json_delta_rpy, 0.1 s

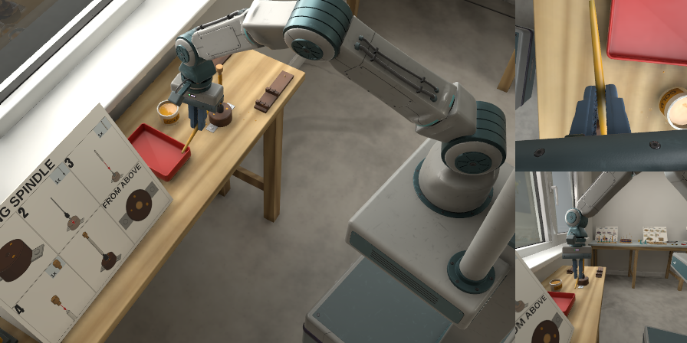R 607 219 94, -4 14 -99, 94 35 1, 9. Base. Camera -137 807 1276, 38 -41 -83, -74 -68 -1

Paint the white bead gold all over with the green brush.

{"arm": {"position": {"x": 0.0, "y": -0.1, "z": -1.8}, "grip": 0.00}}
